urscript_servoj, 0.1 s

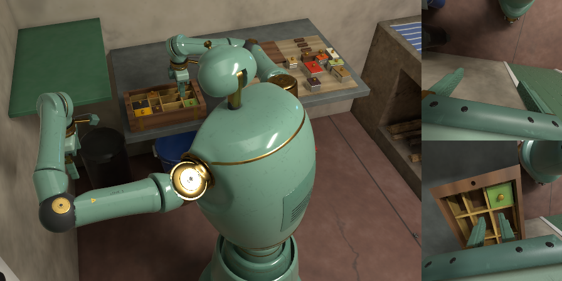R joints 94 40 -69 103 133 -133 54, 530 -193 108, 1 1 -100, -81 58 -1, 27. L joints 138 68 -100 110 -120 133 -135, 455 348 228, 0 0 -100, -76 65 0, 110. Torso joints 202. Base. Camera -369 694 1124, 45 -53 -72, -77 -63 -2
servoj([1.6439, 0.7011, -1.2031, 1.7952, 2.3261, -2.3130, 0.9510]) # right
rq_move(193) # right
servoj([2.4055, 1.1790, -1.7466, 1.9194, -2.0916, 2.3184, -2.3609]) # left
rq_move(0) # left
set_torso([0.202])
set_base([0.000, 0.000, 0.0000])

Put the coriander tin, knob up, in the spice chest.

servoj([1.6125, 0.8663, -1.1650, 1.8890, 2.3634, -2.3266, 0.8984]) # right
servoj([2.4067, 1.1779, -1.7471, 1.9193, -2.0926, 2.3195, -2.3609]) # left
